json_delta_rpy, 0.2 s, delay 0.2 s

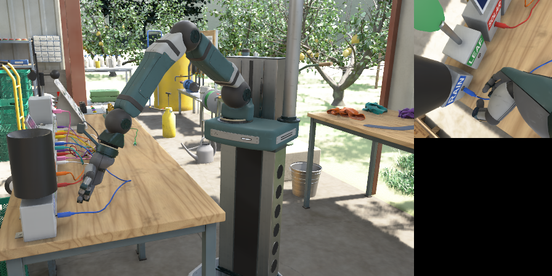R 735 -76 71, 79 36 -50, -23 -59 -78, 10, tips 18 29 106, 18 65 108, 6 44 74. Base. Camera 1286 722 482, -79 -55 -25, -57 82 1

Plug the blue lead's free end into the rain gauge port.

{"arm": {"position": {"x": 10.4, "y": -1.0, "z": -10.1}, "rotation": {"roll": 1.6, "pitch": -0.2, "yaw": -2.4}}}
